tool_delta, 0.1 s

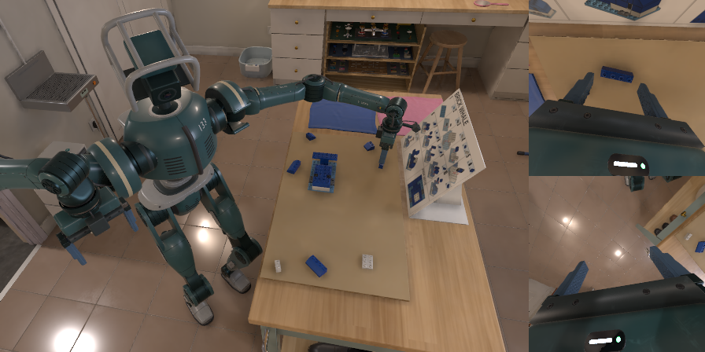R -370 630 439, 0 100 0, 74 0 68, 110. L 413 945 1029, -1 100 1, -39 0 -92, 78. Base. Camera 1008, -4 71 70, 100 5 0

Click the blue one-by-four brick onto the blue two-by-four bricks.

R500500500 L500500501500501500500 B500500500
